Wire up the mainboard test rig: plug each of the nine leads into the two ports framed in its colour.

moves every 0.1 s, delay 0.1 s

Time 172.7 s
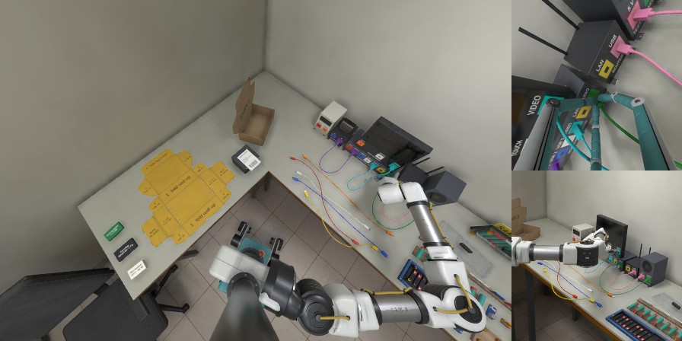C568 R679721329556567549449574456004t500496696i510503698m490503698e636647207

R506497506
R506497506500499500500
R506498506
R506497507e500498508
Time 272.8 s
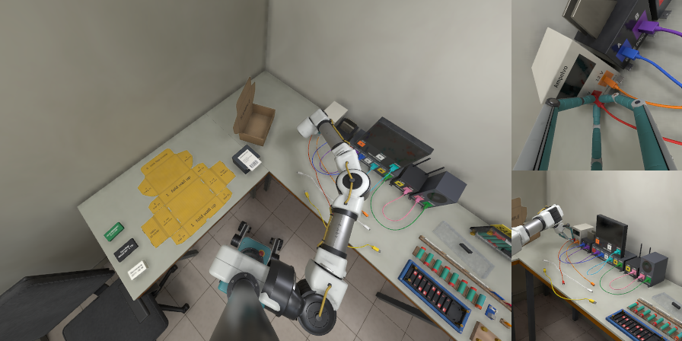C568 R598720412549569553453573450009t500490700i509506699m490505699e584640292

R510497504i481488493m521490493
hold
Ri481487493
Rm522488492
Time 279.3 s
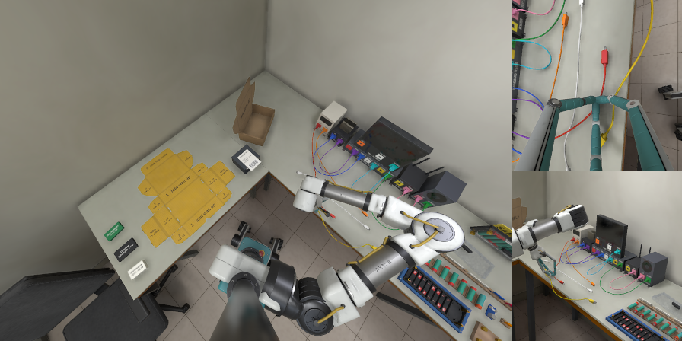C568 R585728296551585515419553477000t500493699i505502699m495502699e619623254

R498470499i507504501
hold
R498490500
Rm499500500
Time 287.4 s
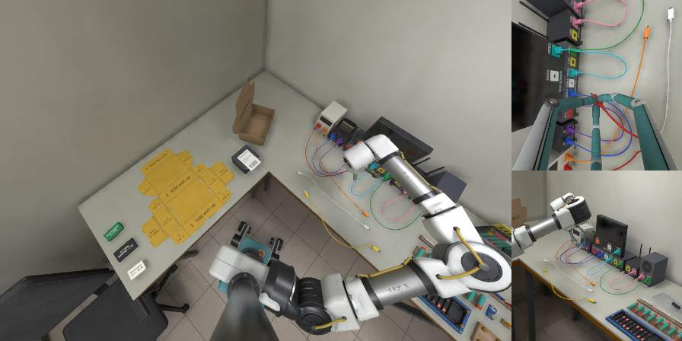C568 R624696332549585522420553473006t500493697i510503699m490504699e623614237

R499522531504476492500t500502499e504512504
R498526532505477491500
R498529533505477490500
R499531534505478490500
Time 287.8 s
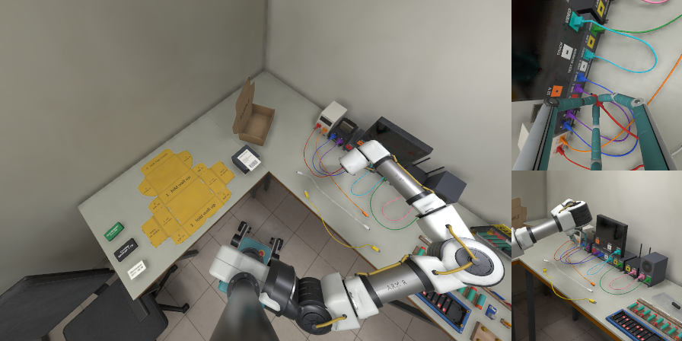C568 R625704345548579539435561456006t500493697i510503699m490504699e624618240

R501530535504481491500e505528513
R504527533504484492500m515496495
R506524531503490494500
R508520529502494496500
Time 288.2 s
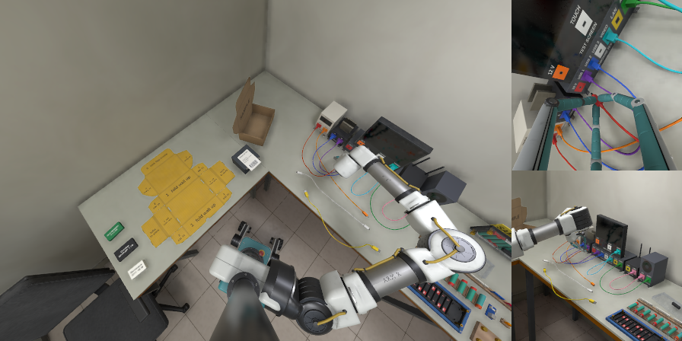C568 R626714357546572552451569447006t500493697i510503699m490504699e625626245

R508517526
R509513522t500502500
R508510518
R507507514i484498494
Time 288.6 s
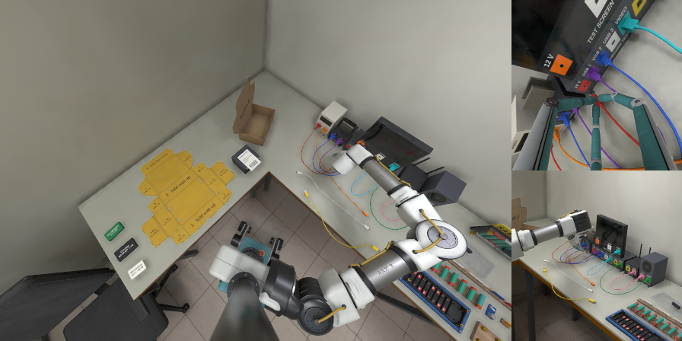C568 R629720365546571554455571445006t500493697i510503699m490504699e623630250

R505504509
R502501505
Rm515496494
Ri485498495
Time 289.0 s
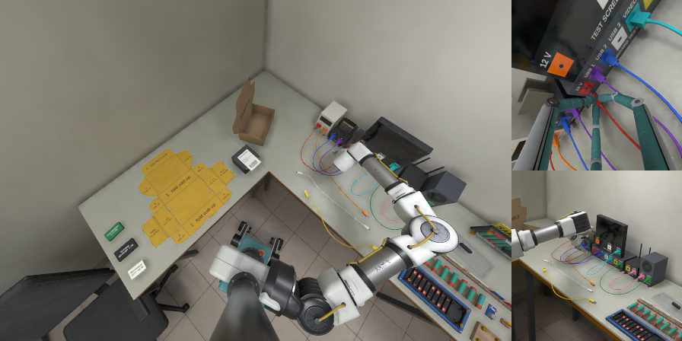C568 R631721369545571554455571446006t500493697i510503699m490504699e623632252

hold
Rm515497495
R500498501
R503497503
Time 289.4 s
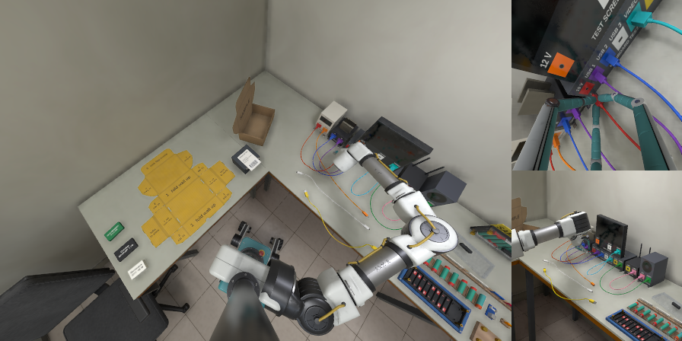C568 R631721369546571554455571446006t500493697i510503699m490504698e623632252

R505497506
R506497507
R506497506
R505498505
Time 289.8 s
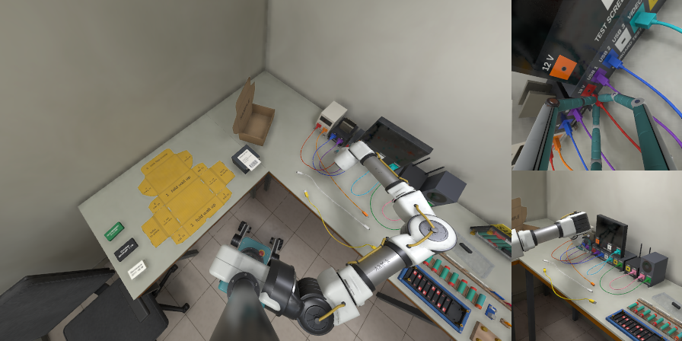C568 R633721371546571554455571446006t500493697i510503699m490504698e622632253

R504498504
hold
hold
Rm514496495
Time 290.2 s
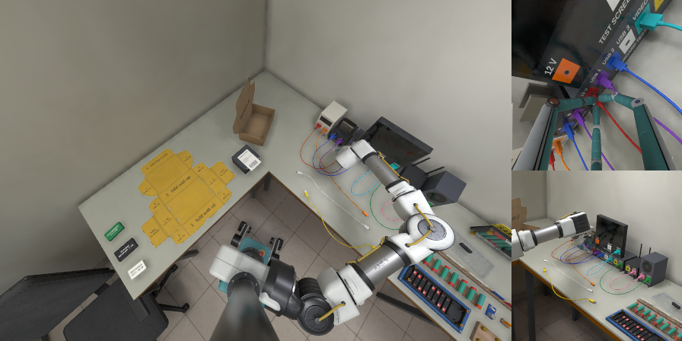C568 R634721372545571554455571446006t500493697i510504699m490505699e622633253

hold
hold
R499499499m515496494
R498499498
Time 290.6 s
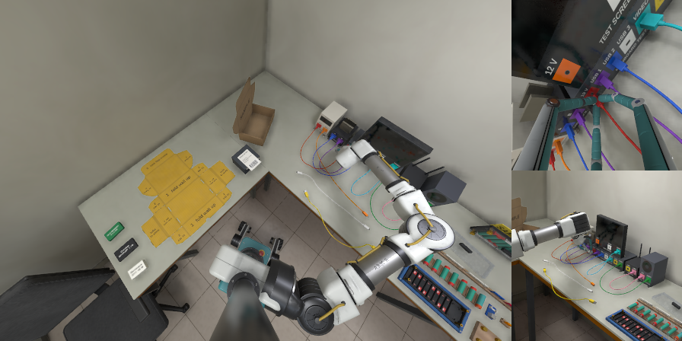C568 R634721372545571554455571446006t500494697i510504699m490505698e622633253

R498498498
Rm515496495
R499497499t500501500
R500498500
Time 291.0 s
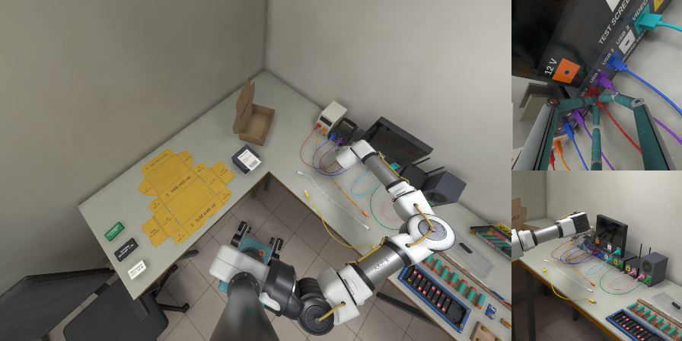C568 R634721372546571554455571446006t500493697i510504699m490505698e622632253

R501498501
R501498502t500501499
hold
hold
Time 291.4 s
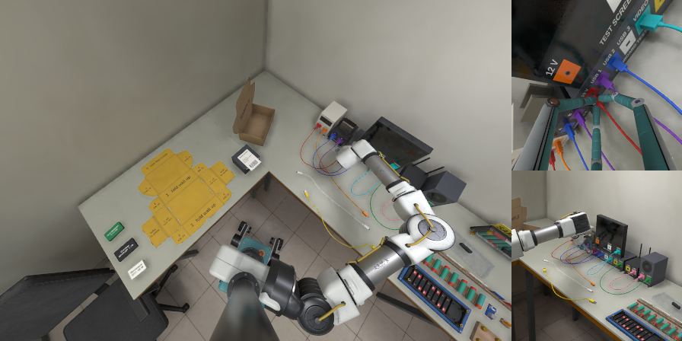C568 R634720372545571554455571446006t500494697i510504699m490505698e622633253

Rt500503499i487494495m512494496
hold
Rm512494495
Rm513494495
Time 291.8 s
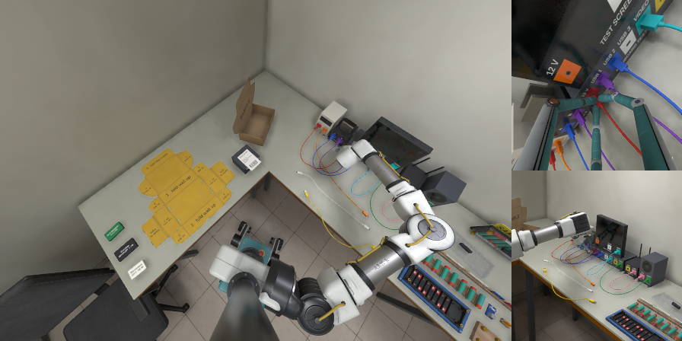C568 R634720372545571554455571446005t500494697i510504699m490504698e622633253

R499499499
R497499497m513495496
R496499496
Ri486496495
R497498499
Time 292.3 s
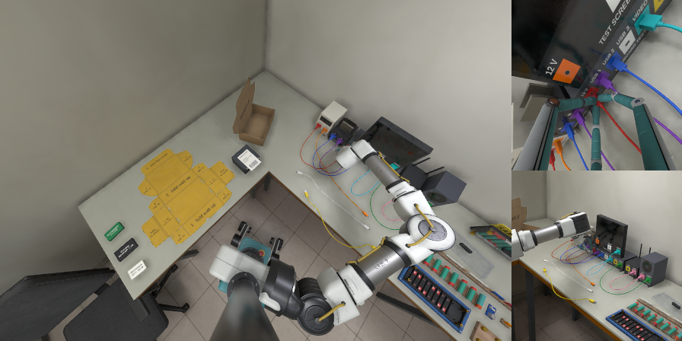C568 R634721371546571554455571446005t500494697i510503699m490504699e622632253

R499498501i486497495
R501498503
R502499503m513496495
hold
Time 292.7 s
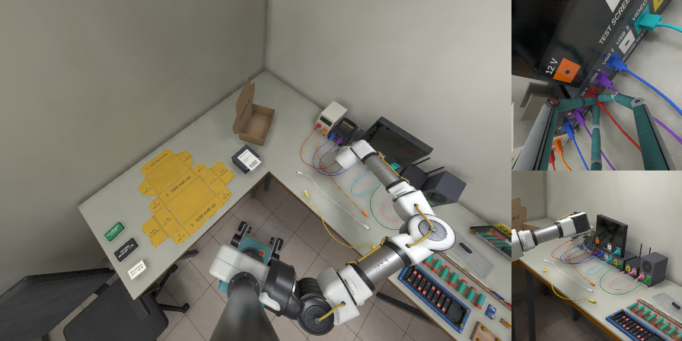C568 R634720372545571554455571446005t500494697i510504699m490504699e622633253

hold
Rm513495495
hold
hold
R502498502
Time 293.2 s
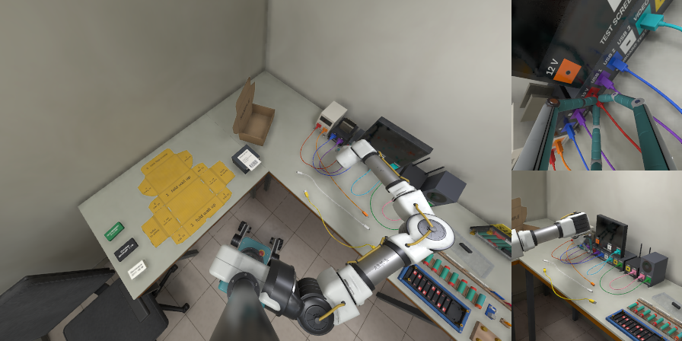C568 R634720372545571554455571446005t500494697i510504699m490505699e622633253

R503498504e498501504
R505499505m514495495e498501504
R506499506t500501499
R507499506
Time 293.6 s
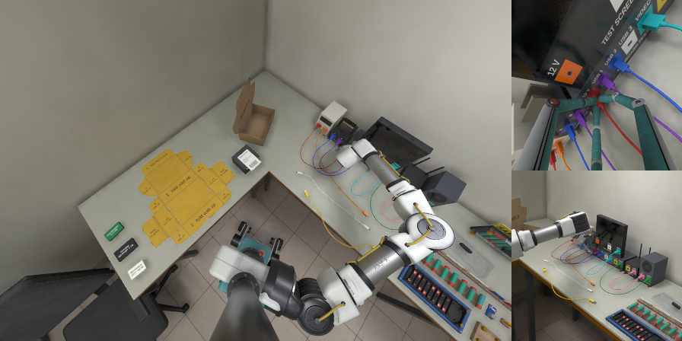C568 R635720373545571554455571445005t500496696i509506699m490506699e622632254

R507499506
Rt500499501i488492495
Rt500500501i488491495m513492495
hold
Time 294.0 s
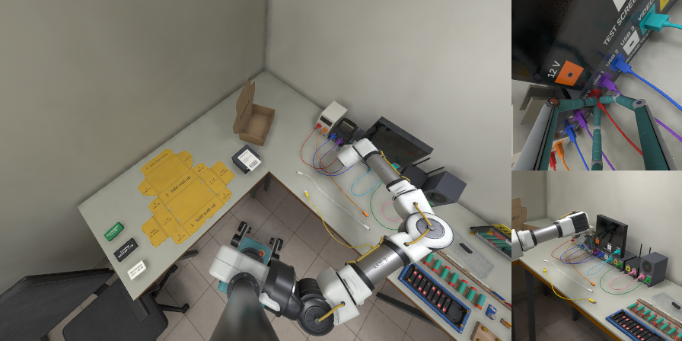C568 R636720374545571554455570445006t500496696i508508698m489507699e622632254

hold
R506498504m514492495
R508498504
R509498504i489490496
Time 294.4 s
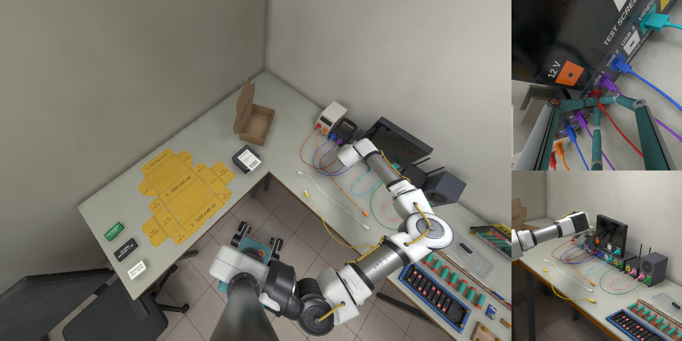C568 R636720374545571554455570445006t500497696i508508698m488507699e622632255

R510498504501500499500i490490496m515491494
Ri490490496m515491495
hold
hold
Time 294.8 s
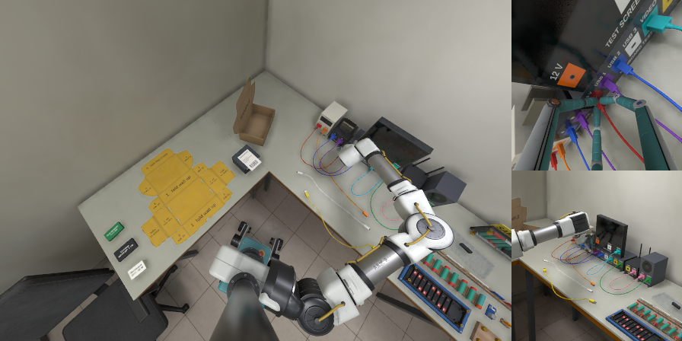C568 R637720374544571555455570445007t500497696i507509698m487508699e623633254

R509500504
R511500504
R512500504
R513500505m515490495
hold
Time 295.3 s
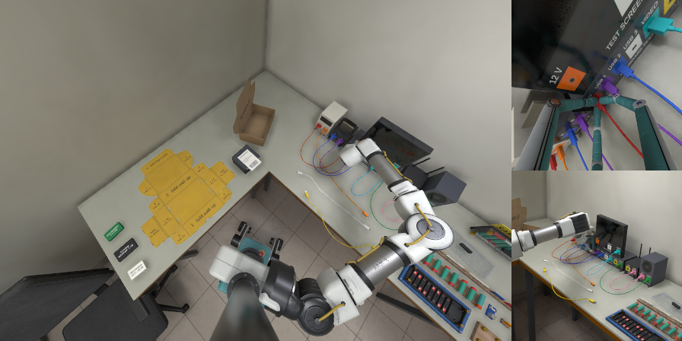C568 R638720374544571554455570445007t500497696i507508697m487509699e623633254

hold
hold
R505500502i493492498m511492497
R503501501i498497499m504497499
R500502500i501500500m499500500
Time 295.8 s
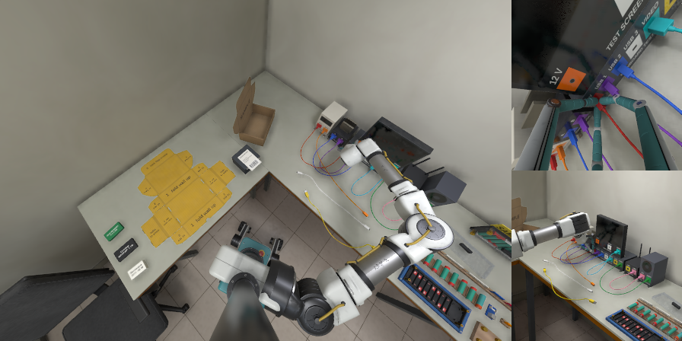C568 R638720374544571555455570445008t500497696i507509698m487510699e623633254

R498503499t500498500i501500500m499500500
R495503498t500497500i502501500m499501500
R493501496
R491496493t500498500
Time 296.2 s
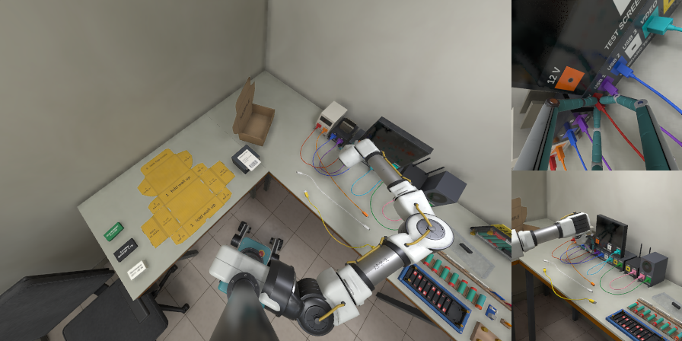C568 R637720373545570555455571446012t500493696i509509697m485510699e622633254

R490490490
R487487483499502501500m502499500
R486486477499504502500m503498500e503488489
R483489469498508504500t500495502i502499501m501498500
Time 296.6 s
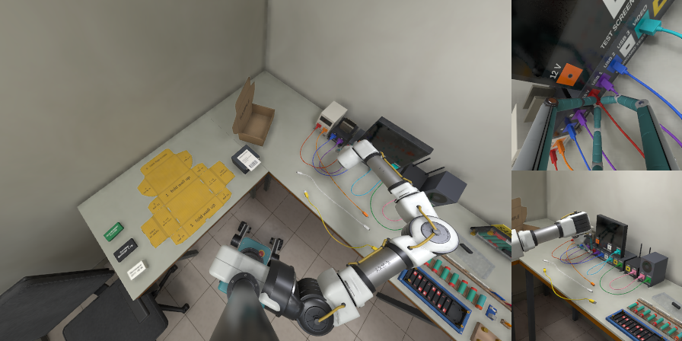C568 R633717369546571554454570446012t500493696i509510697m486510699e623630250

R481491464497512505500t500493502i504498501
R479494460496516506500t500493502i504498501
R478495457495520507500i503499501
R478497457495522507500t500498501
